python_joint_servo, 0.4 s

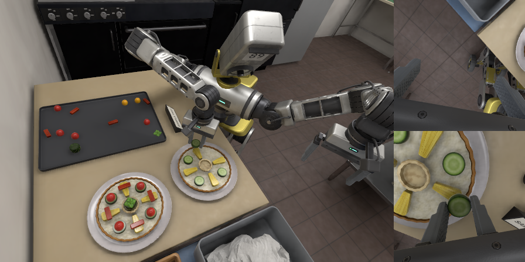R joints 131 8 -101 100 -50 81 73, 319 39 72, 0 -1 -100, 21 -98 1, 33. L joints 11 132 14 89 134 -112 9, 292 413 235, 0 0 -100, 0 -100 0, 110. Torso joints 247. Base. Camera 772 232 675, -61 -27 -74, -54 83 14
right.servo_j([2.294, 0.135, -1.760, 1.741, -0.874, 1.415, 1.266])
right.gripper.move(0.033)
left.servo_j([0.193, 2.306, 0.240, 1.555, 2.347, -1.948, 0.160])
left.gripper.move(0.110)
torso.move(0.247)
base.move(0.000, 0.000, 0.000)

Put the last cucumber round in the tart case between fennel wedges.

right.servo_j([2.284, -0.032, -1.735, 1.665, -0.865, 1.368, 1.350])
right.gripper.move(0.031)
